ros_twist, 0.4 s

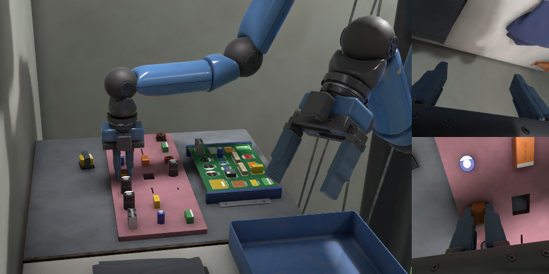R 566 -258 28, 0 0 -100, -93 37 0, 17. L 607 379 315, 65 20 -73, -7 98 20, 94. Base. Camera 1129 908 700, -52 -75 -41, -83 55 3

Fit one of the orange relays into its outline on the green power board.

right_twist: {linear: {x: -0.015, y: 0.001, z: 0.067}, angular: {x: 0.00, y: 0.00, z: -0.13}}
right_gripper: {position: 0.012}
left_twist: {linear: {x: 0.000, y: 0.000, z: 0.000}, angular: {x: 0.00, y: 0.00, z: 0.00}}
left_gripper: {position: 0.094}
cmd_vel: {linear: {x: 0.000, y: 0.000}, angular: {z: 0.000}}
